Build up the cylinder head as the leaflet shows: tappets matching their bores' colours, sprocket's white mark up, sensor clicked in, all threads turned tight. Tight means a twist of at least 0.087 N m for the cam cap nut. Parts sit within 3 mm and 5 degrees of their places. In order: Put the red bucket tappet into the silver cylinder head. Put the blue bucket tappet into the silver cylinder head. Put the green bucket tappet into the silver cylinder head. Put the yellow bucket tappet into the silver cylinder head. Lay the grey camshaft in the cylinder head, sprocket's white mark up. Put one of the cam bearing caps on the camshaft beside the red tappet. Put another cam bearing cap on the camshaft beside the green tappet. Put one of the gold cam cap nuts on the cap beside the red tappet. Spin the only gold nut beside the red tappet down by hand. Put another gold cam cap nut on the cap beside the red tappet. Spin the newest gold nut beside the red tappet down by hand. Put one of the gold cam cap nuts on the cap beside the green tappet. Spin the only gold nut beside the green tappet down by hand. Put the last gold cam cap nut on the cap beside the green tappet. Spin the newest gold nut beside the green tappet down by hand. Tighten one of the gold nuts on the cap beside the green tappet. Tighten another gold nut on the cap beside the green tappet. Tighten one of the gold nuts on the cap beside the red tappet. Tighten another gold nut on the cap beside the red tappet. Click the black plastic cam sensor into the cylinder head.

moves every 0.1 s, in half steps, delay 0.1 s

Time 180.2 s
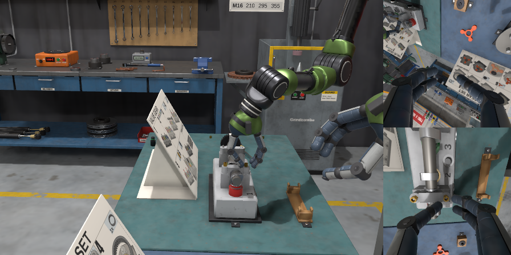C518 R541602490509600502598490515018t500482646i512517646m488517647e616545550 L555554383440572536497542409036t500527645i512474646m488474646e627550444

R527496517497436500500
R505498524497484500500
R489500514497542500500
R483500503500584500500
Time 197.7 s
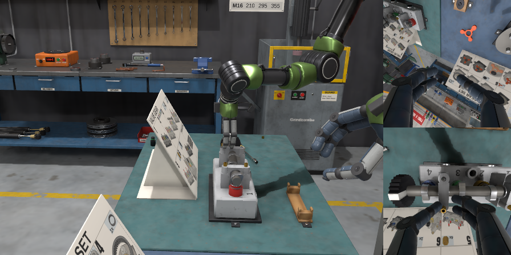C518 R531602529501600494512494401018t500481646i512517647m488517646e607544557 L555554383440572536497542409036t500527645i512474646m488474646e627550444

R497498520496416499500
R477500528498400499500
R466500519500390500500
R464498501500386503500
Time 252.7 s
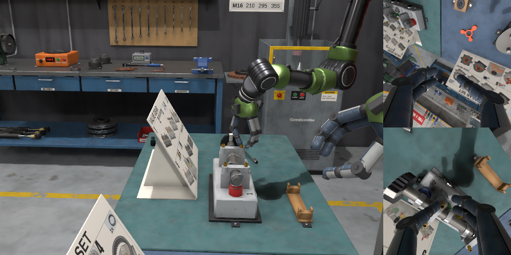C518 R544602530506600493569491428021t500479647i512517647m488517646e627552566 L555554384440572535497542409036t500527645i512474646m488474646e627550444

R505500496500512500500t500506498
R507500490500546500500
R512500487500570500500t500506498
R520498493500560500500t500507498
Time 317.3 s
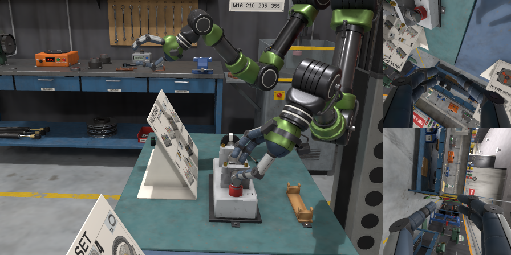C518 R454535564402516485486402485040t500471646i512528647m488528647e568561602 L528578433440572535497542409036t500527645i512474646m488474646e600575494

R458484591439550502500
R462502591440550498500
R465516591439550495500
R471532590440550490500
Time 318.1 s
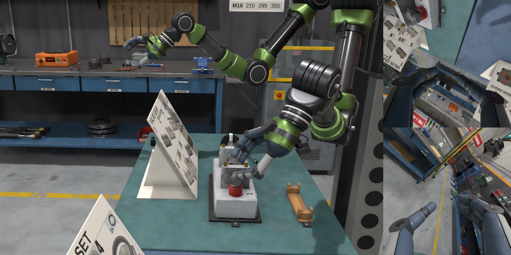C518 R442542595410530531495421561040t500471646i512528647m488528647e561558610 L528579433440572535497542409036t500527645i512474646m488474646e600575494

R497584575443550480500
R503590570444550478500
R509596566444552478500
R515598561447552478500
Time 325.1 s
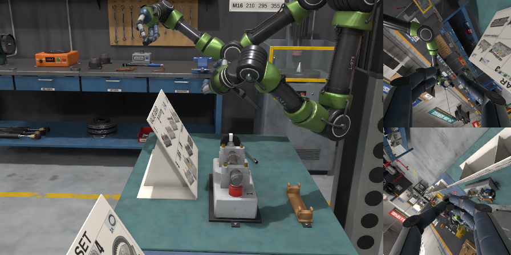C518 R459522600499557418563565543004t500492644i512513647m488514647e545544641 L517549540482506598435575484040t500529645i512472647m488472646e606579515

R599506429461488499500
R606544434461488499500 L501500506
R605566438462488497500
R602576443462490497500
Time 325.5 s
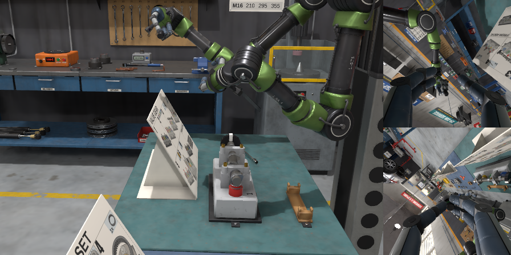C518 R475520587505536407561573532004t500492644i512513647m488514648e557556636 L516548547483504598435575486040t500529645i512472647m488472646e607579516

R599580446465490497500
R599580446468490496500t500509496i500491496m500489495
R598580448470490497500t500507497i500492497m500490496
R595578448472492497500m500491496
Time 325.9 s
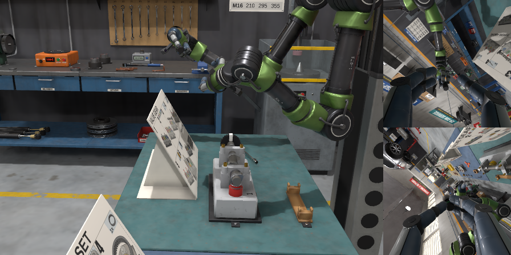C518 R492533577511516402560577519004t500492644i512513647m488514647e577570631 L516548547483504598435575486040t500529645i512472647m488472646e607579516

R590572452475492497500
R578562458481494496500
R564550468485494497500
R540532480491496498500
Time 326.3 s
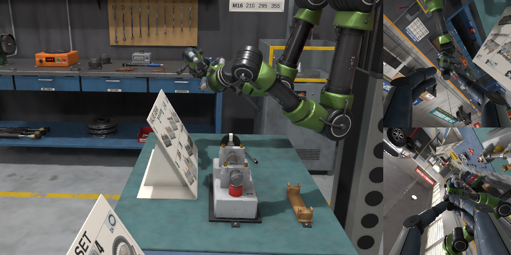C518 R508545569515500401562578510004t500492644i512513647m488514647e595577628 L516548546483504598435575486040t500529645i512472647m488472646e607579516

R522514491
R507502498
hold
hold
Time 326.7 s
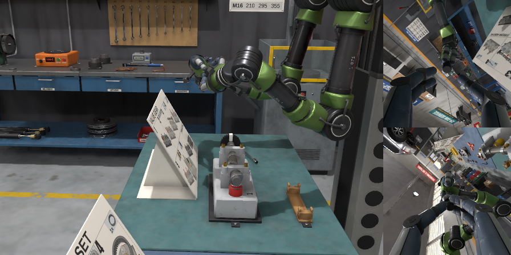C518 R513549566517496401562578508004t500492644i512513647m488514647e600578627 L516549546483504598435575486040t500529645i512472647m488472646e607579516

L498500523493506500500t500496500i500504500m500503500
L491502546488510499500t500495500i500505500m500504500
L489502559487510498500
L492502554490508497500t500495500i500505500m500504500
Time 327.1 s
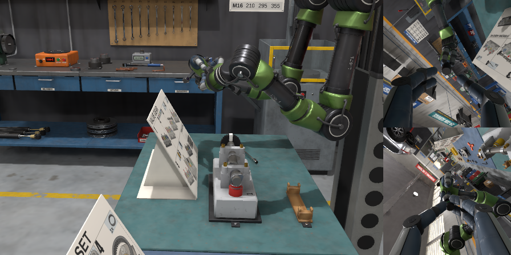C518 R513549566517497401562578508004t500492644i512513647m488514647e600578627 L515549550486507599435574485035t500526645i512475647m488474646e605579516

L497502535t500495500i500505500m500504500
L500500517i500505500m500504500
Lt500495500i500505500m500504500
Lt500495500i500505500m500504500
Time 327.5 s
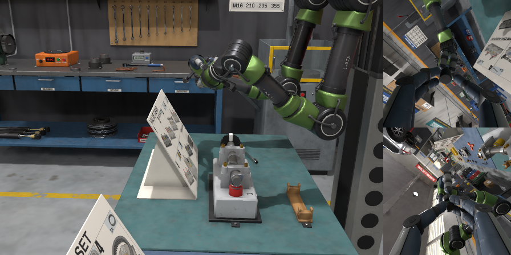C518 R513549566517496402562578508004t500492644i512513647m488514647e600578627 L514550557489511599435575484025t500521645i512480647m488478646e602579516

Li500505500m500504500
Lt500495500i500499500m500504500
Lt500501500m500504500
Lt500501500i500499499m500504500
Lt500496498i500505498m500502499
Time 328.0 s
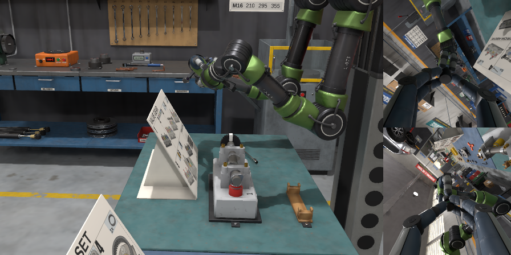C518 R513549566517497401562578508004t500492644i512513647m488514647e600578627 L514550557489511599435575484017t500516646i512481647m488483646e602579516

Lt500486495i500512497m500508497
Lt500484494i500513496m500509496
Lt500484493i500514495m500512495
Lt500484492i500515494m500513495
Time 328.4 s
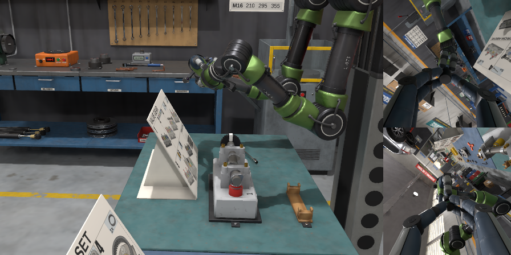C518 R513549566517497402562578508004t500492644i512513647m488514647e600578627 L514549557489511599435575484013t500514645i512483647m488484646e602579516

Lt500484492
Lt500483492i500516494m500513495
hold
Li500517494m500514495
Lt500482492
Li500517493
Li500518493m500515494
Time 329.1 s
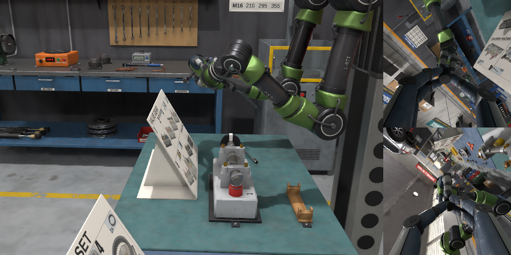C518 R513549566517496402562578508004t500492644i512513647m488514647e600578627 L514549557489511599435575484012t500513644i512483646m488485646e602579516

L504500498t500481491
hold
Lt500480490i500519492m500516493
hold
Li500520492
Rt500508497i500490496m500489496 Lt500478489i500521491m500517493
Rt500504498i500495498m500494498
Rt500500499i500501500m500501500
Rt500498500i500502500m500502500
Rt500497500i500503500m500503500
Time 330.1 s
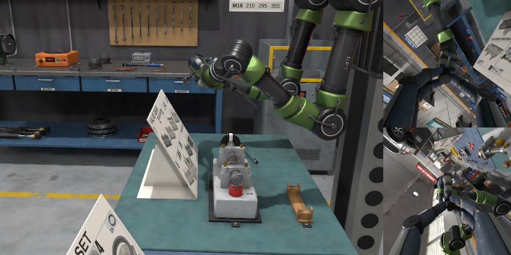C518 R513549566517496402562578508007t500491644i512514647m488516648e600578627 L514550557489511599435575484012t500513644i512483646m488485646e602579516

Rt500496500i500504500m500504500
Rt500491500i500508499m500507499
Rt500489501
Ri500504499m500503499
hold
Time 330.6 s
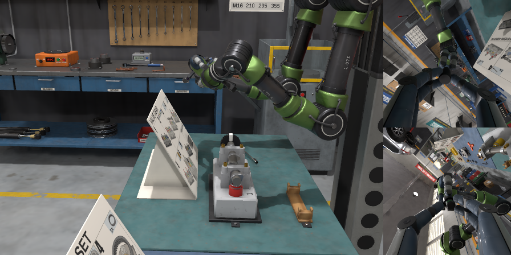C518 R513549566517496401562578508022t500483645i512521647m488522647e600578627 L514550557489511599435575484012t500513644i512483646m488485646e602579516

Rm500499500
Rt500499500
Rt500499500
R502500511
R500502530
R498500553 L502498501
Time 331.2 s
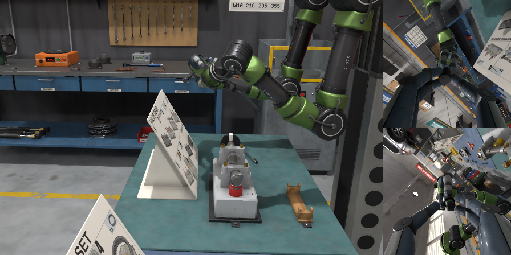C518 R513549567517497402562578508028t500477645i512522646m488522647e600578627 L514550557489511599435575484012t500513644i512483646m488485646e602579516

R496492569
R494480575 L503498490496500499500
R493466574 L503502465491498498500
R495454568 L504508434478494499500
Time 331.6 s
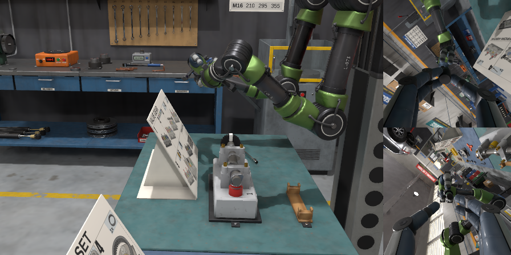C518 R512549577517496401562578508028t500477645i512522646m488522647e599577629 L514550556489512599435575484012t500513644i512483646m488485646e602579516

R496446562 L504520406461490496500
R498444556 L513536395445486494500
R498448550 L526552397434482491500
R499460539 L542568409426478493500t500479490i500522490
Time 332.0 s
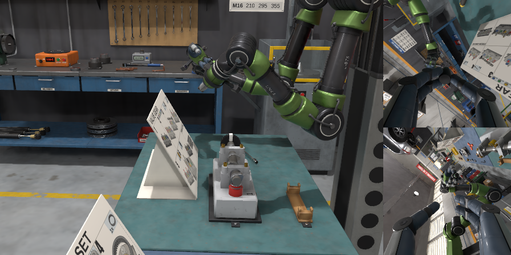C518 R510540588517497401562578508028t500477645i512522646m488522647e595576632 L515553542485531594438571466012t500513644i512483646m488485646e599578514

R501476523 L556578424420476493500
L564584438416476490500
L569586447415478484500
L571588451418480477500
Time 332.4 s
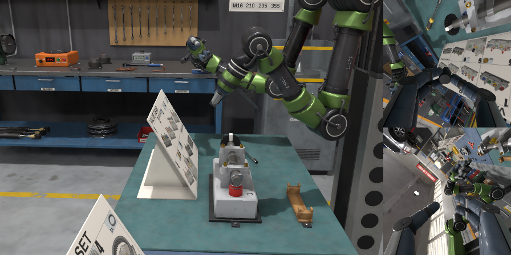C518 R510535594517497401562578508028t500477645i512522646m488522647e593576633 L522567527476569568449550430012t500513644i512484646m488485646e606579516

L571592451421480469500
L569592454428480467500
L565590456438482466500
L556582462451484472500
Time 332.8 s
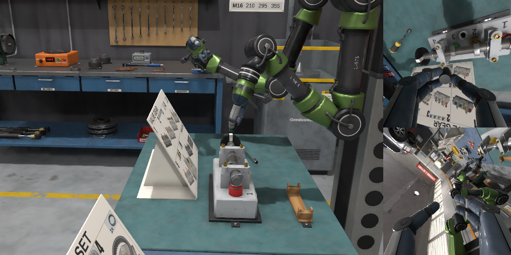C518 R510535594517496402562578508028t500477645i512522646m488522647e592576633 L534584518484595526465519408012t500513644i512484646m488485646e619579518

L545572469466486475500
L531554478479490482500
hold
hold
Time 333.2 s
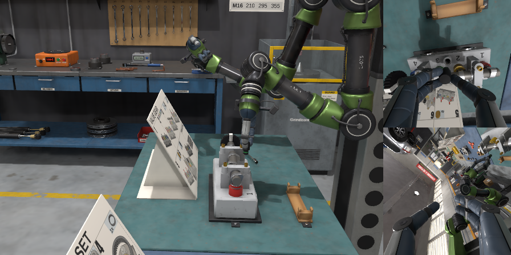C518 R510535594517496402562578508028t500477645i512522646m488522647e592576633 L543597512499600501475501403012t500513644i512484646m488485646e625579516

hold
hold
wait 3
R502498497
hold
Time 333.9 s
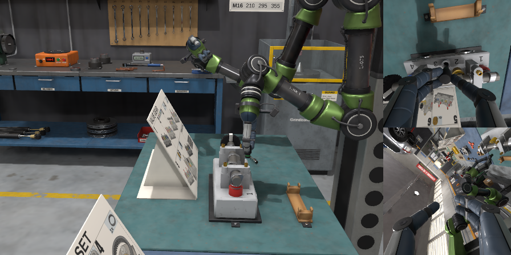C518 R510535594517496402562578508028t500477645i512522646m488522647e593576633 L544598511500600500475500403012t500513644i512484646m488485646e626579516

hold
L503500500
hold
hold
L501514498502500501500
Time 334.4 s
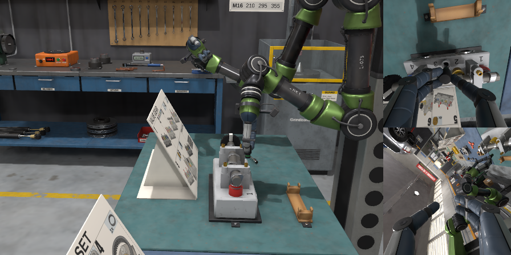C518 R510535593517496402562578508028t500477645i512522646m488522647e593576633 L544599511500600500475500403012t500513644i512484646m488485646e626579516

L500530497
L500542497504500501500
L501542498
L501538498
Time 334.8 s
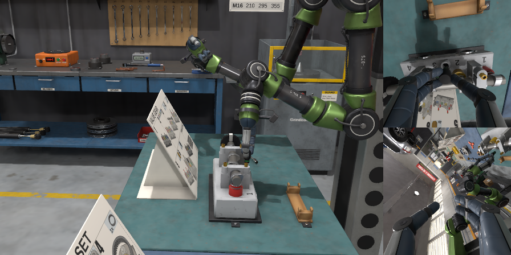C518 R510535593517496402562578508028t500477645i512522646m488522647e593576633 L543604511500600501475501403012t500513644i512484646m488485646e627578516

L501530498502500501500
L503522500
L503514500
L503510500
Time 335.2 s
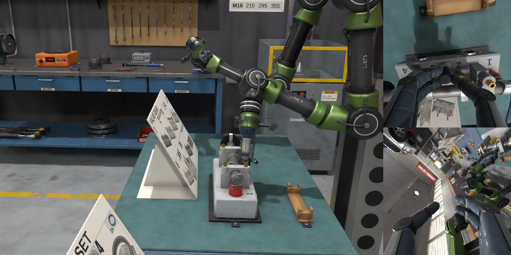C518 R510535593517496402562578508028t500477645i512522646m488522647e593576633 L543609511500600502475502403012t500513644i512484646m488485646e630578516

L503508500
hold
hold
hold
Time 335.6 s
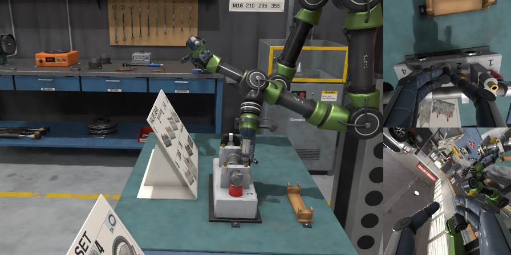C518 R510535593517496402562578508028t500477645i512522646m488522647e593576633 L543610511499600502475502403012t500513644i512484646m488485646e630578516

L501506498
hold
L503504500t500480491i500523489
L506502499
L504502498
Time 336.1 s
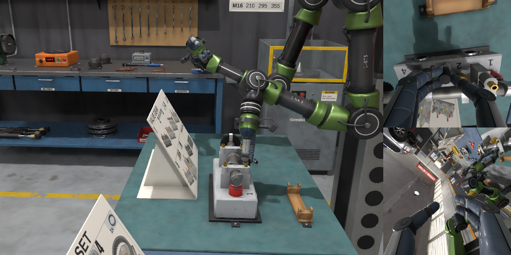C518 R510535593517496402562578508028t500477645i512522646m488522647e592576633 L543610511499600502475502403012t500513644i512484646m488485646e630578516

L501500498
L498500499
L500500500
L503498502
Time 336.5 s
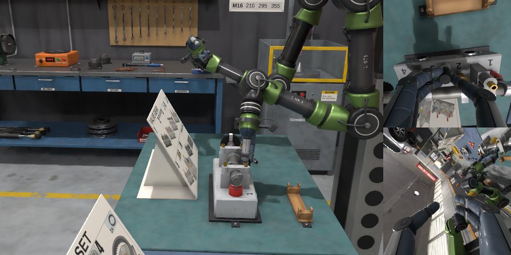C518 R510535593517496402562578508028t500477645i512522646m488522647e592576633 L543610511499600502475502403012t500514644i512484646m488485646e630578516

hold
L503500502
L502504501
L502506501
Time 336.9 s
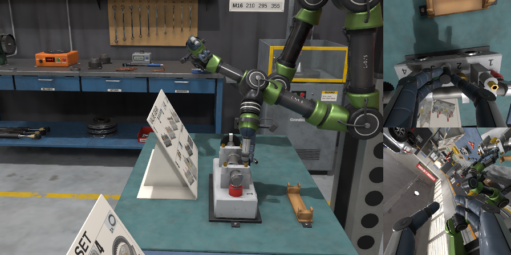C518 R510535593517496402562578508028t500477645i512522646m488522647e592576633 L543610511500600502475502403012t500514644i512484646m488486646e630578516

L502506501
L503506500
L503506500
L501504498
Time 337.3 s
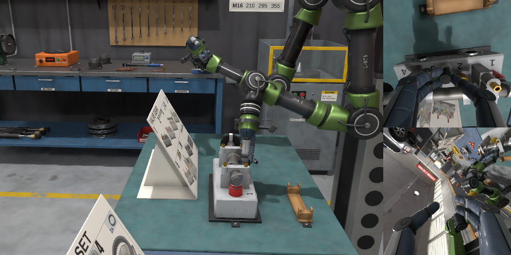C518 R510535593517496402562578508028t500477645i512522646m488522647e593576633 L543611511500600502475502403012t500514644i512484646m488486646e630578516

L503504500
L503506500
L503508500
L500508500
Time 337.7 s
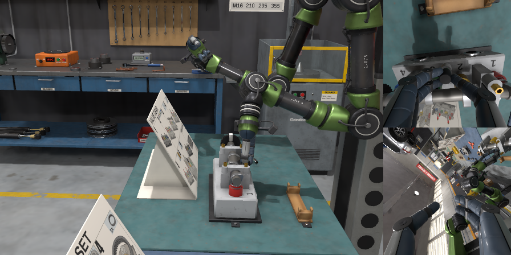C518 R510535593517496402562578508028t500477645i512522646m488522647e593576633 L543612511500600503475502403012t500514644i512484646m488486646e631578516

L501506498
L503506500
L503506500
L502508501502500501500
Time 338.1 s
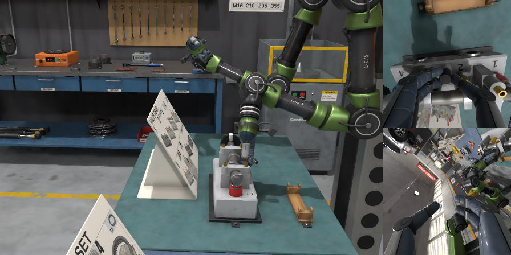C518 R510535593517496402562578508028t500477645i512522646m488522647e593576633 L543613511500600503475502403012t500514644i512484646m488486646e631578516

L502508501
hold
L500508500
hold
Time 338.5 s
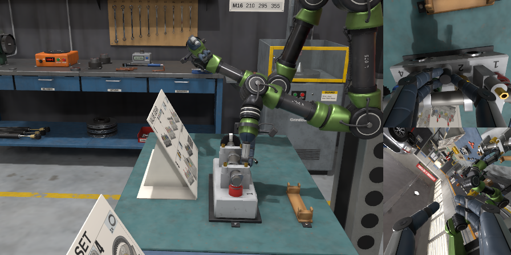C518 R510535593517496402562578508028t500477645i512522646m488522647e593576633 L543613511499600503475503403012t500514644i512484646m488486645e631578516

L501506498
hold
L503504500
L501500498
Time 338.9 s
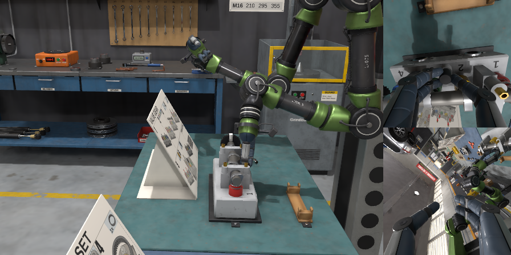C518 R510535593517496402562578508028t500477645i512522646m488522647e592576633 L543614511499600503475503403012t500514644i512484646m488486645e631578516

hold
hold
hold
hold
hold
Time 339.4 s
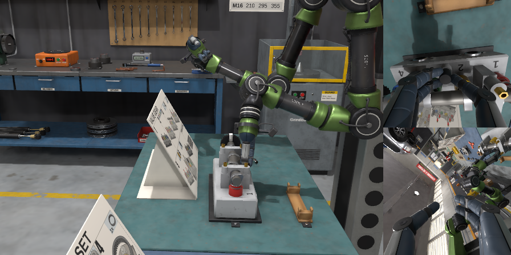C518 R510535593517496401562578508028t500477645i512522646m488522647e592576633 L543613511499600503475503403012t500514644i512484646m488486645e631578516

L500504500
L500506500497500500500
L500510500
L501512498m500515494
L501514498
L501516498
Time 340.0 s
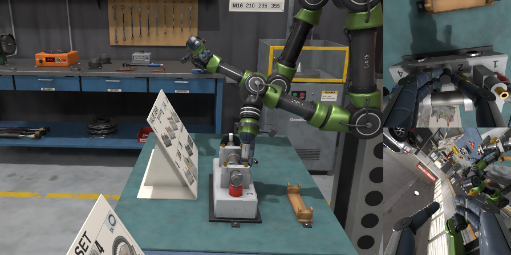C518 R510535593517496402562578508028t500477645i512522646m488522647e592576633 L543614511499600502475502403012t500514644i512484646m488486645e631578516

L501518498
L501520498t500477488i500519493
hold
hold
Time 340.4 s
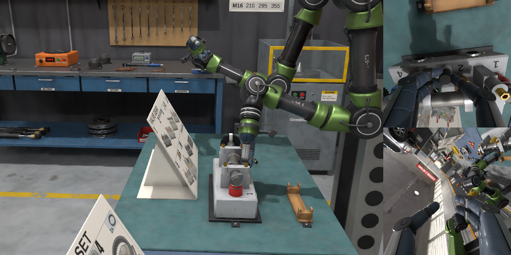C518 R510535593517496402562578508028t500477645i512522646m488522647e592576633 L543614511499600502475502403011t500513644i512484645m488486645e631578516

hold
L500508500
L502496501
L502492501
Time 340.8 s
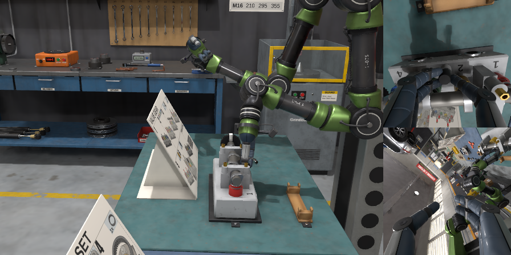C518 R510535593517496402562578508028t500477645i512522646m488522647e592576633 L543614511499600502475502403011t500513643i512483646m488485645e631578516

L502490501
L502490501500500500500
hold
hold
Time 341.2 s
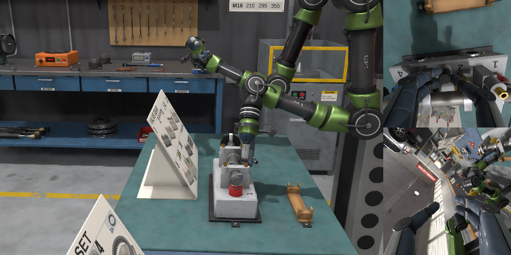C518 R510535593517497401562578508028t500477645i512522646m488522647e592576633 L543614511500600503475502403012t500513644i512483646m488485646e631578516

hold
L500494500t500483492i500515494m500513495
L500496500t500494498i500505499m500504499
Lt500501500i500499500m500499500
L502492501t500502500i500498500m500498500
L503476500t500503500i500497500m500497500
